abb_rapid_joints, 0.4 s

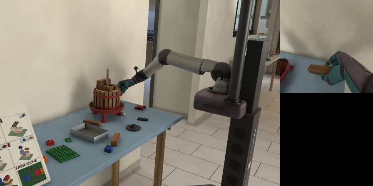R joints 0 83 -42 49 -67 -71 129, 760 -9 75, -6 74 -67, 100 7 0, 12, tips 15 28 124, 15 65 125, 7 43 65, -10 41 58, -21 41 53. Torso joints 674. Base. Camera -402 1540 620, 52 -81 -27, -83 -55 5
MoveAbsJ [0.4,83.2,-42.1,49.3,-67.5,-71.1,129.0], vmax, fine, tool0;
g_MoveTo 11.8;
Set_thumb [14.8,27.6,124.0];
Set_index [14.9,65.4,125.0];
Set_middle [6.7,43.3,65.2];
Set_ring [-9.7,41.4,57.5];
Set_little [-21.3,40.5,52.7];
Set_torso [674.3];
Set_base [0.0,0.0,0.0];

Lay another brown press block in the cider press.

MoveAbsJ [0.0,82.6,-42.4,49.9,-67.9,-71.2,129.4], vmax, fine, tool0;
g_MoveTo 0.0;
Set_thumb [16.1,40.2,120.1];
Set_index [17.4,53.6,121.6];
Set_middle [6.7,44.3,63.1];
Set_ring [-10.7,42.6,56.0];
Set_little [-21.6,42.4,50.9];
Set_base [0.1,0.1,0.0];
